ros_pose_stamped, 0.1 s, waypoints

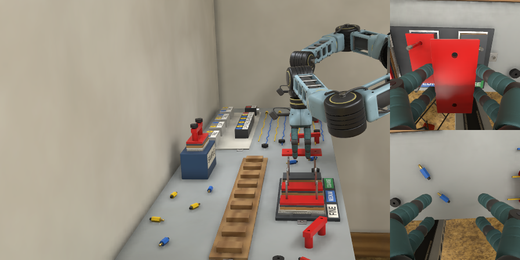R 384 -225 133, 0 0 -100, -4 -100 0, 61, tips 19 -38 131, 19 39 131, -19 38 131, -19 -39 131. L 391 115 126, -1 0 -100, 1 -100 0, 50, tips 19 33 131, 19 -34 131, -19 -34 131, -19 33 131. Base. Camera 386 1715 596, 19 -95 -24, -98 -18 -6
right_pose: {position: {x: 0.3838, y: -0.2253, z: 0.1329}, orientation: {x: 1.000, y: -0.021, z: 0.002, w: 0.001}}
right_gripper: {position: 0.0607}
right_thumb: {thumb_x: 0.0186, thumb_y: -0.0383, thumb_z: 0.1306}
right_index: {index_x: 0.0186, index_y: 0.0386, index_z: 0.1311}
right_middle: {middle_x: -0.0186, middle_y: 0.0383, middle_z: 0.1309}
right_ring: {ring_x: -0.0186, ring_y: -0.0386, ring_z: 0.1310}
left_pose: {position: {x: 0.3906, y: 0.1152, z: 0.1263}, orientation: {x: -1.000, y: -0.005, z: 0.003, w: 0.001}}
left_gripper: {position: 0.0504}
left_thumb: {thumb_x: 0.0186, thumb_y: 0.0327, thumb_z: 0.1308}
left_index: {index_x: 0.0186, index_y: -0.0339, index_z: 0.1309}
left_middle: {middle_x: -0.0186, middle_y: -0.0337, middle_z: 0.1311}
left_ring: {ring_x: -0.0186, ring_y: 0.0329, ring_z: 0.1310}
base: {forward: 0.0000, left: 0.0000, turn_left: 0.000}

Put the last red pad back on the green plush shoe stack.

right_pose: {position: {x: 0.3841, y: -0.2259, z: 0.1326}, orientation: {x: 1.000, y: -0.021, z: 0.002, w: 0.000}}
right_thumb: {thumb_x: 0.0185, thumb_y: -0.0386, thumb_z: 0.1306}
right_index: {index_x: 0.0186, index_y: 0.0381, index_z: 0.1310}
right_middle: {middle_x: -0.0186, middle_y: 0.0377, middle_z: 0.1308}
right_ring: {ring_x: -0.0186, ring_y: -0.0389, ring_z: 0.1310}
left_pose: {position: {x: 0.3915, y: 0.0738, z: 0.1136}, orientation: {x: -1.000, y: -0.006, z: 0.002, w: 0.001}}
left_gripper: {position: 0.0354}
left_thumb: {thumb_x: 0.0186, thumb_y: 0.0202, thumb_z: 0.1284}
left_index: {index_x: 0.0186, index_y: -0.0132, index_z: 0.1269}
left_middle: {middle_x: -0.0186, middle_y: -0.0131, middle_z: 0.1271}
left_ring: {ring_x: -0.0186, ring_y: 0.0128, ring_z: 0.1269}
base: {forward: -0.0003, left: -0.0005, turn_left: 0.000}
